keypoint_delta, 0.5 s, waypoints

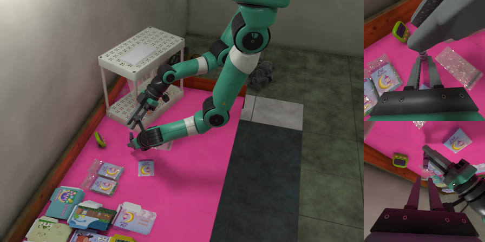R -185 1000 1123, -58 74 -34, 52 1 -85, 18. L -187 1104 1122, -44 70 57, 78 -2 63, 17. Base. Camera 1162, 1 66 75, 100 -1 0

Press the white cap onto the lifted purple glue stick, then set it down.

R498506499507502491495501510 L501500501491500493507500505 B500500500
